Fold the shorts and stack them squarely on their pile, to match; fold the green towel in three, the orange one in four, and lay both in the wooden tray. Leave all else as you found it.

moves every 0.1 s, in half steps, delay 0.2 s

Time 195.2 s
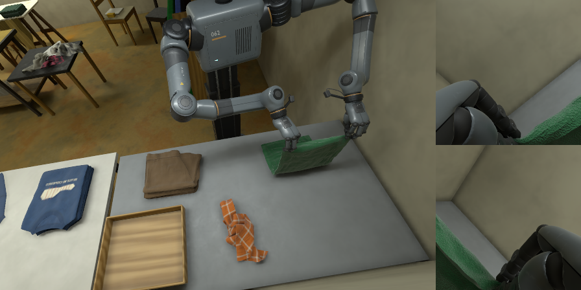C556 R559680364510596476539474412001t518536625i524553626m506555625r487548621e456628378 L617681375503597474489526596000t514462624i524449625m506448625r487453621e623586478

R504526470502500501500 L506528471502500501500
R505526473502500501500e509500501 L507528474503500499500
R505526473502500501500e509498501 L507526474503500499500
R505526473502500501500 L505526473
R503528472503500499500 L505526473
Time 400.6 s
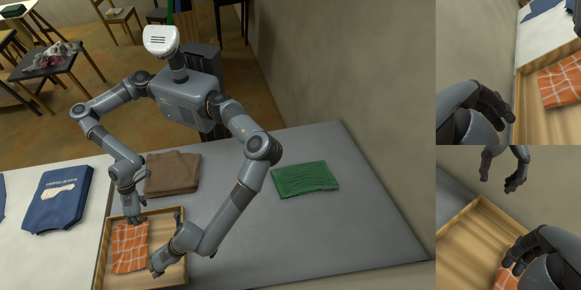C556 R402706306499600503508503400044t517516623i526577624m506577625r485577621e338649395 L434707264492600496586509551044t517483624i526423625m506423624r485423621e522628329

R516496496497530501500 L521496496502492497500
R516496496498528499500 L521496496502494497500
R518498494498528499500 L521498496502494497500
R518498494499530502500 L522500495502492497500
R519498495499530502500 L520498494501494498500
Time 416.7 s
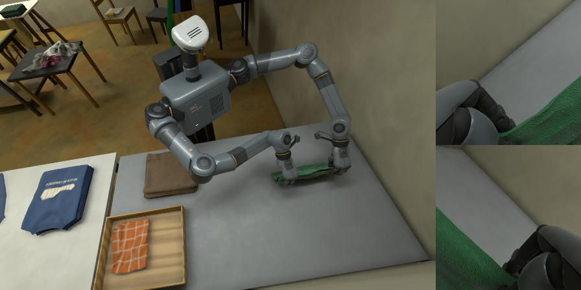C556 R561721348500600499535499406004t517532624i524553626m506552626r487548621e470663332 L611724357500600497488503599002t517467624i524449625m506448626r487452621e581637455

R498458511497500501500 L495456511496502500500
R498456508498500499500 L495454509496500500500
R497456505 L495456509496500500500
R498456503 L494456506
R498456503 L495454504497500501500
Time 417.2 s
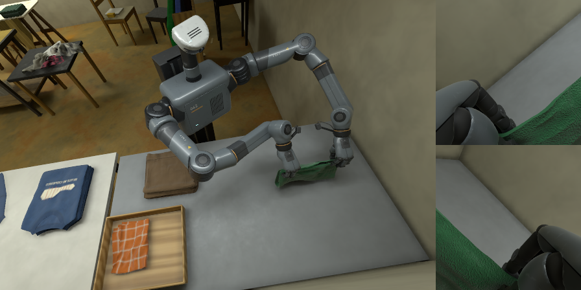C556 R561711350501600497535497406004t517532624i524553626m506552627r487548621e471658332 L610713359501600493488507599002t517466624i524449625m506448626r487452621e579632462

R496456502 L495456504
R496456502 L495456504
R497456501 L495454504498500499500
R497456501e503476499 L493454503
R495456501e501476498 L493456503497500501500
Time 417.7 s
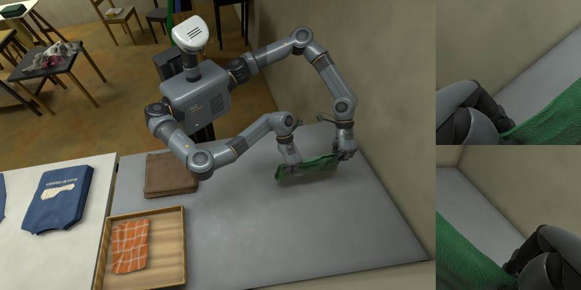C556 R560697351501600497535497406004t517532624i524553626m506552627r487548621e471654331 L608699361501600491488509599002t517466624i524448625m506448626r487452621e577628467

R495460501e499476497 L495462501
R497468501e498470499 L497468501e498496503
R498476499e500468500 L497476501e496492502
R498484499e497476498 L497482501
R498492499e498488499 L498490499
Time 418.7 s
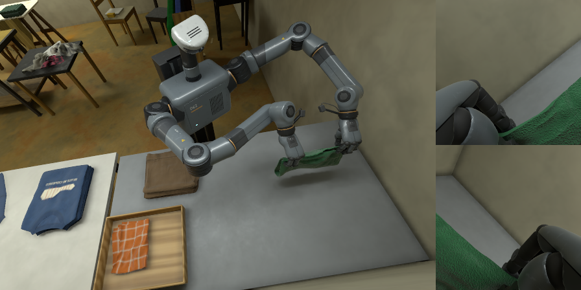C556 R559686351501600497535497406004t517532624i524553626m506552627r487548621e470643330 L607688361501599490488510599002t517466624i524448625m506447626r487452621e575624471

B500500496
B500500489
B500500479
R497500498500502500500 B500500470
L496498495 B500500462
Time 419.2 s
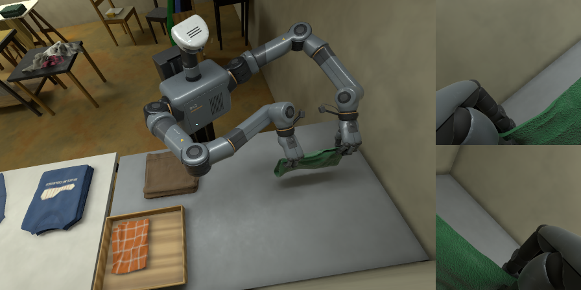C556 R557686350501600497533497406004t517532624i524553626m506552627r487548621e469643330 L606688359501599490490510599002t517466624i524448625m506447626r487452621e576624469

B500500455
R498498499 B500500449
B500500443
L498500499498502499500 B500500438
R498500499 B500500432
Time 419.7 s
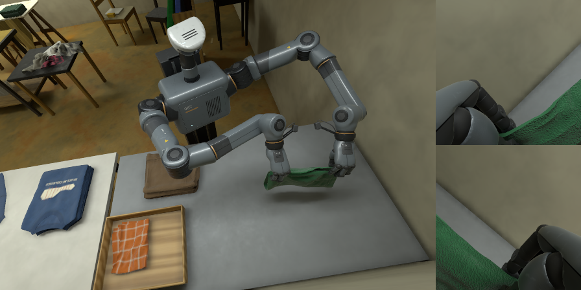C556 R541686333500600497516497401004t516532624i524553626m506552627r487548621e453643329 L591687334499599490506510599002t517466624i524448625m506448626r487452621e579624450

L498498499500500500500 B500500428
Rt506540481 B500500423
L497498501 B500500420
R497498501 B500500418
B500500418
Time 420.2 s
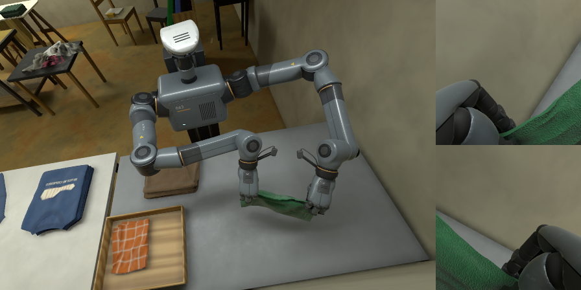C556 R511686313499600497489497401004t515532624i524553626m506552627r487548621e425643332 L559688301496599490532511594002t518466624i524448625m506448626r487452621e579624417

B500500417
B500500417
B500500419
B500500421
B500500424
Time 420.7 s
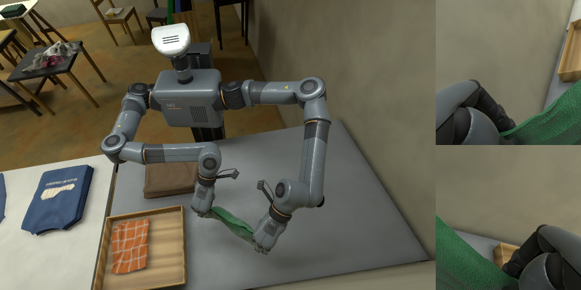C556 R470686301498600497459497409004t514532624i524552625m506553627r487548621e395643346 L512688275493599492560511579002t519466624i524448625m506448626r487452621e567624380

B500500428
B500500433
B500500439
R502500501 B500500445
L502500501 B500500451
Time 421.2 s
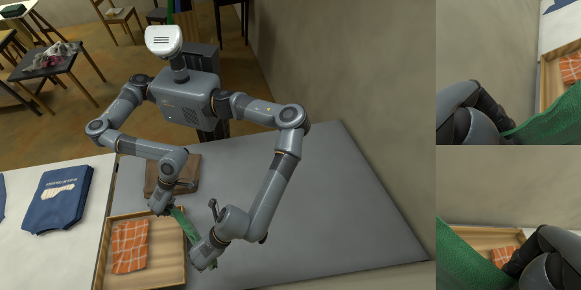C556 R433686302498600498436497423004t513533624i524552625m506553627r487548621e372643366 L466687265491599494579511560001t519466624i524448625m506449625r487452621e546624350

B500500458
B500500466
R502498501 L504498500 B500500474
R503498499 B500500482
R505498499 L504500500 B500500490
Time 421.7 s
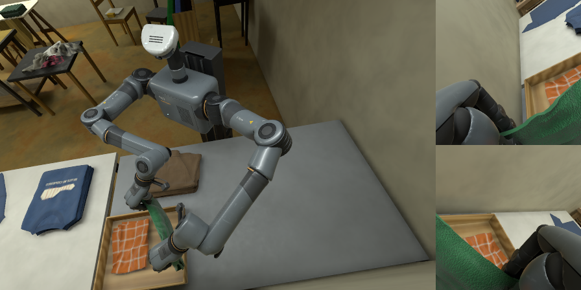C556 R412686306497600498425497434003t512533624i524552625m506553627r487548621e361643381 L439688265491599495587511547001t520466624i524448625m506449625r487452621e530624335

R504500500
R502500501
hold
hold
hold
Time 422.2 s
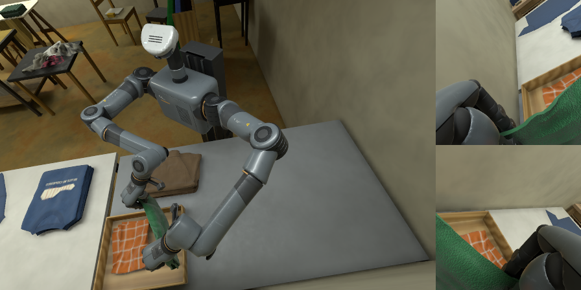C556 R408686308497600498423497437003t512533624i524551625m506553627r487548621e359643384 L434688266490599495589511544001t520466624i524448625m506449625r487452621e526624332

hold
hold
hold
hold
hold
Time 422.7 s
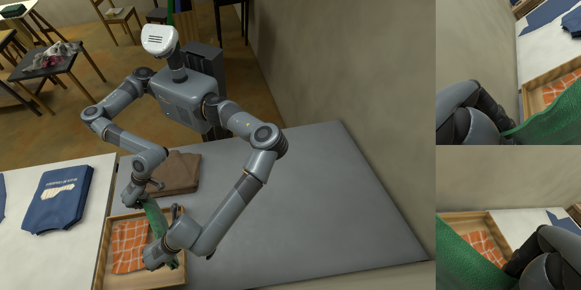C556 R408686308497600498423497437003t512533624i524551625m506553627r487548621e359643384 L434688266490599495589511544001t520466624i524448625m506449625r487452621e526624332

hold
hold
hold
hold
hold
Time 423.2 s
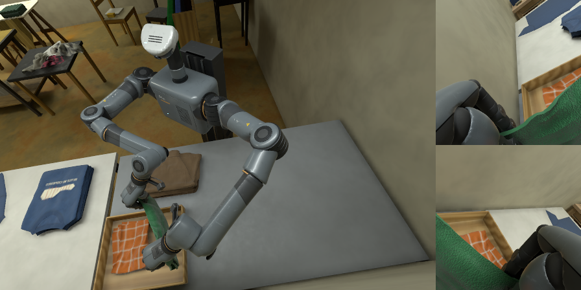C556 R408686308497600498423497436003t512533624i524551625m506553627r487548621e359643384 L434688266490599495589511544001t520466624i524448625m506449625r487452621e526624332

hold
hold
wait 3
R503502499 L501502498
R505504499500502500500 L500504496500502500500
R509506496501504498500 L501506491499504502500
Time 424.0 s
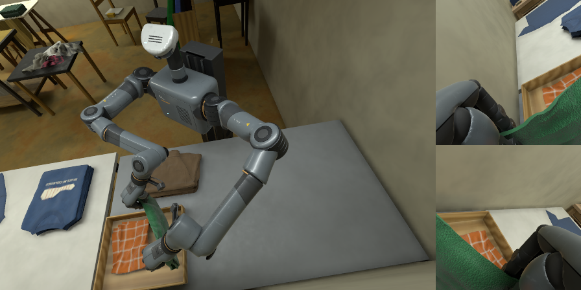C556 R408686308497600498423497437003t512533624i524551625m506553627r487548621e359643384 L434688266490599495589511544001t520466624i524448625m506449625r487452621e526624332

R511508493501504498500 L502508489499504502500
R514510492501504498500 L501512487499506502500
R518512494501504498500 L500512484499506502500
R519512493501506498500 L503514483499506502500
R517514492499506497500 L502514485499506502500
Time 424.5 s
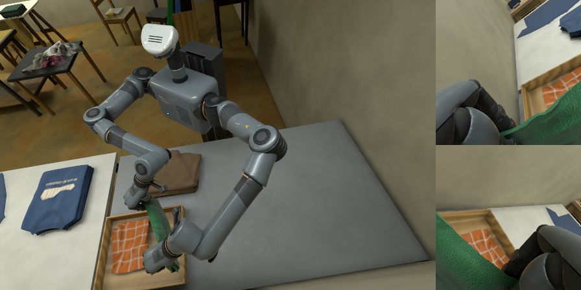C556 R411688306498600499421498439003t512533624i524551625m506553627r487548621e362644382 L434690263489599495590512541001t520466624i524448626m506449625r487452621e525625331

R514512492498504499500e516496493 L502512485497506501500
R513508494500504500500e519488493 L500508488497504501500
R509504496501504498500e512486496 L500506493499504502500
R505504499e509486496 L500504496
hold
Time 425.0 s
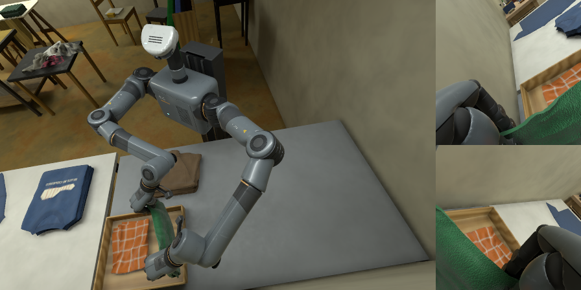C556 R415691304499600499419499442003t512533624i524551625m506553627r487548621e368644380 L434693259488599495592513537001t520466624i524448626m506449625r487452621e523628329

hold
hold
hold
hold
hold
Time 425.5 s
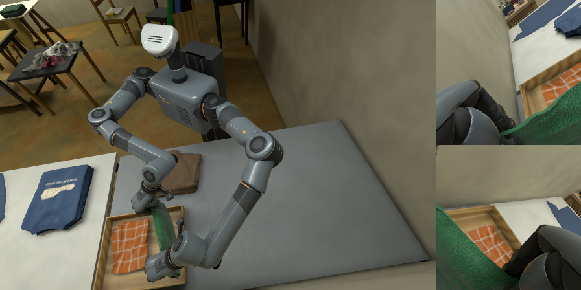C556 R416692304500600500418500443003t512532624i524551625m506553627r487548621e369643380 L434694258487599495593514535001t520466624i524448626m506449625r487452621e523629328

R499500502
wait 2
R496500500 L498500499
R493500496 L498500496
R488502493500498500500 L496500495500498500500
R485502491 L494502494500496500500
R481504489500498500500 L494504494498496499500
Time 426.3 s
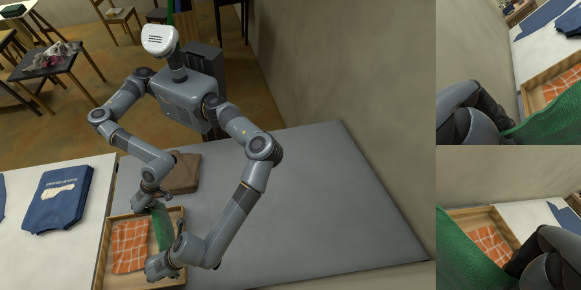C556 R415692303500600500418500443003t512532624i524551625m506553627r487548621e368643380 L434694258487599495592514536001t520466624i524448626m506449625r487452621e523629328

R480506487500496500500 L494506494498496499500
R481508489500496500500 L494508494500496500500
R486508489500496500500 L495510492500494500500
R493510493500496500500 L499512495
R495512497500496500500 L498512499500496500500
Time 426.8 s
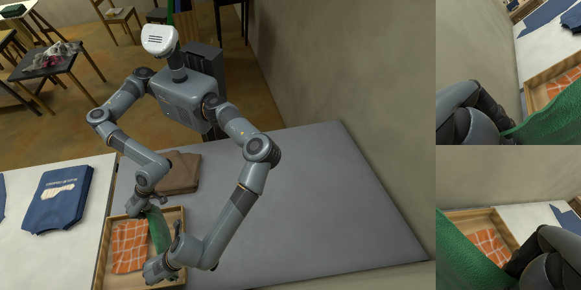C556 R411694300500600500420500440003t512532624i524551625m506553627r487548621e366644380 L432695256487599494591514539001t520466624i524448626m506449625r487452621e521629327

R498516499 L498516499
R499520502 L498520499
R499524502 L500524500
R498526499 L500526500
R500526500 L500526500
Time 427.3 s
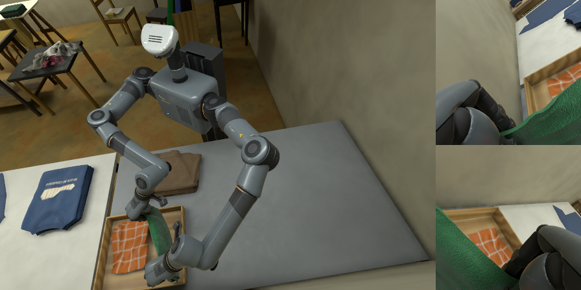C556 R409698299500600500421500438003t512532624i524551625m506553627r487548621e366646381 L432700255487599494590514542001t520466624i524448626m506449625r487452621e520630326

R500524500 L501522498
R500518500e502502497 L501518498
R499514502500502500500 L500514500498502499500
R503510502500504500500 L502512501498504499500
R510508504500506500500 L503508499500506500500
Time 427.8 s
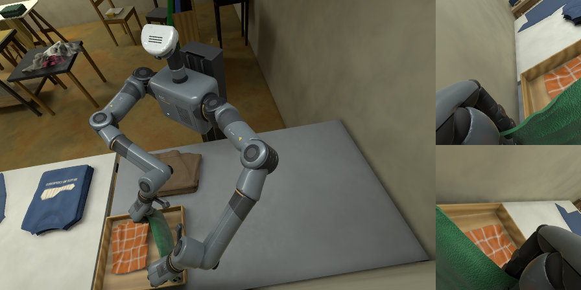C556 R409704299500600500421500438003t512532624i524551625m506553627r487548621e366648380 L432706255487599494590514542001t520466624i524448626m506449625r487452621e519633325

R516506508500506500500 L504506498500508500500
R521506508500506500500 L505504499500508500500
R524504507500506500500 L507506500500508500500
R525504508500506500500 L507504500500506500500
R525504508500506500500 L506504501500506500500
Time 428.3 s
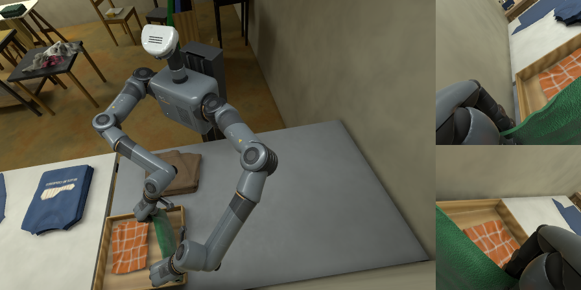C556 R413707300500600500418500443003t512532624i524551625m506553627r487548621e369650379 L433709255487599495592514536001t520466624i524448626m506449625r487452621e519636324

R525504508500506500500 L504502500500508500500
R524504507500506500500 L504504500500508500500
R522504506500506500500 L504506500498508499500
R522504506500506500500 L504504500498508499500
R522504506500506500500 L504502500500506500500
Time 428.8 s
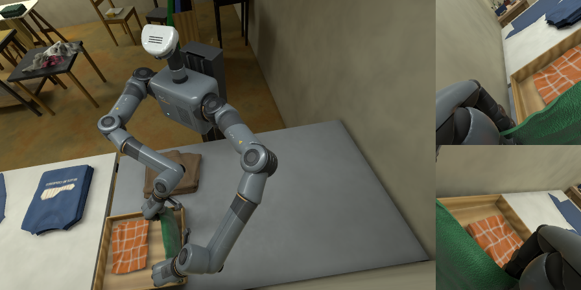C556 R420708302500600500415500447003t512533624i524551625m506553627r487548621e374651378 L434710255487599496594514530001t520466624i524448626m506449625r487452621e519637324

R522504506500508500500 L504504500500506500500
R520502505500508500500 L503504502500508500500
R518502504e519494495 L502504501500508500500
R515502502500504500500e515486498
R510502504e511482497 L502502501500504500500
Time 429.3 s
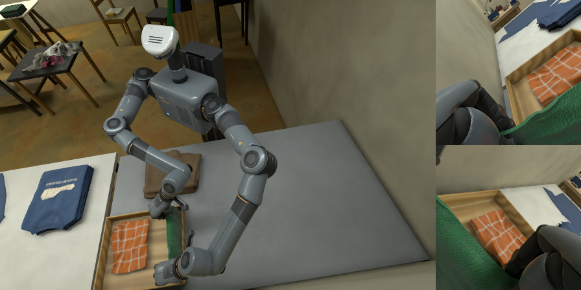C556 R425709303500600500412500453003t511533624i524551625m506553627r487548621e380653376 L435711255487599497596514524001t520466624i524447626m506449625r487452621e519639324

R507500504500502500500e509488496
R504498500e505492499
Re503496499
hold
hold
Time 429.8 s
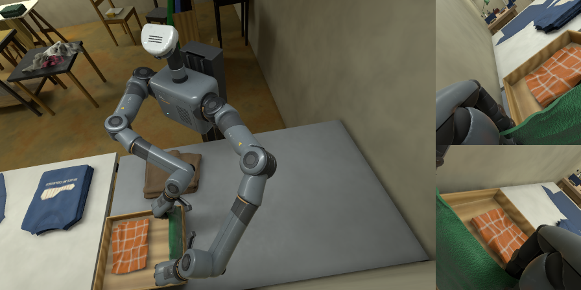C556 R428710303500600500411500455003t511533624i524551625m506553627r487548621e383649375 L436712255487599497597514521001t520466624i524447626m506449625r487452621e519639323

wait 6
R499502502 L497502501
R498506503 L497506501
R496510502 L495510501
R493512500 L493512500
R490516501 L493514500
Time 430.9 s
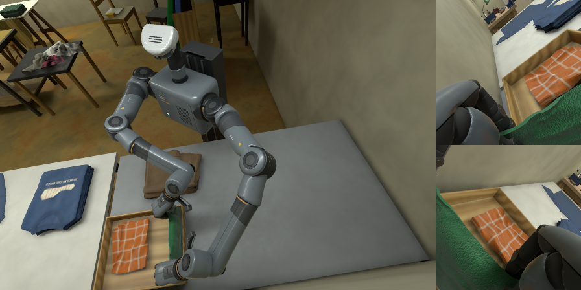C556 R428711304500600500411500455003t511533624i524551625m506553627r487548621e383650376 L435713255487599497597514521001t520466624i524447626m506449625r487452621e518640323

R489518503 L490516501
R489518503499500497500 L487518502498502499500
R487518502500500496500 L486518501499502497500
R486516501 L487516499
R484516500502500497500 L485516498501500498500
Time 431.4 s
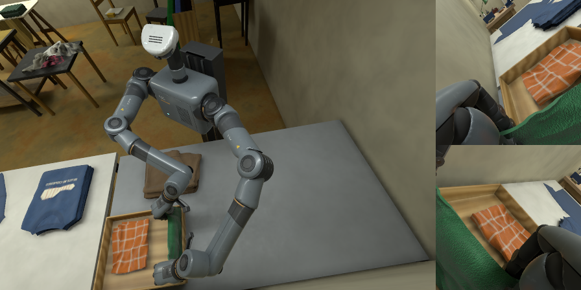C556 R425716304501600500411501455003t511533624i524551625m506553627r487548621e381652376 L433717255487599497597513520001t520466624i524447626m506449625r487452621e516642322

R486518501 L485516498500500496500
R487518499 L484516500500500496500
R485516498501500498500 L485516498500500496500
R484514500502502497500 L485516498
R484516500 L485514498500500496500
